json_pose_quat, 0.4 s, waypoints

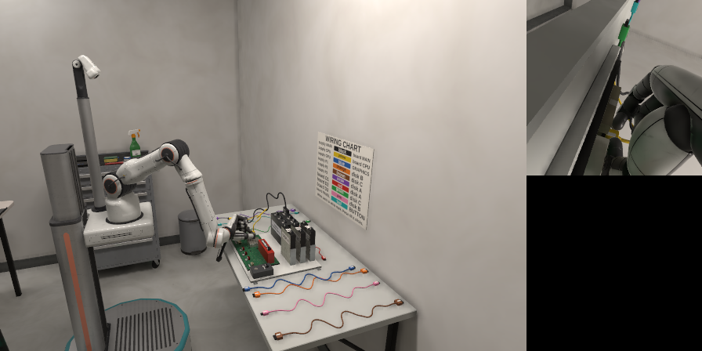R 666 -154 44, 95 9 -30, -7 100 7, 3, tips 21 50 155, 25 85 158, 9 64 89, -14 62 79, -31 59 72. Base. Camera 197 -1598 814, 33 90 -29, 94 -34 -1
{"arm": {"position": [0.666, -0.154, 0.044], "rotation": [0.588, -0.008, 0.807, 0.048], "gripper": 0.003, "thumb": [0.021, 0.050, 0.155], "index": [0.025, 0.085, 0.158], "middle": [0.009, 0.064, 0.089], "ring": [-0.014, 0.062, 0.079], "little": [-0.031, 0.059, 0.072]}, "base": [0.000, 0.000, 0.000]}

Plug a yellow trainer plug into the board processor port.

{"arm": {"position": [0.666, -0.155, 0.032], "rotation": [0.581, 0.004, 0.811, 0.065], "gripper": 0.000, "thumb": [0.026, 0.066, 0.147], "index": [0.028, 0.067, 0.148], "little": [-0.031, 0.059, 0.071]}}
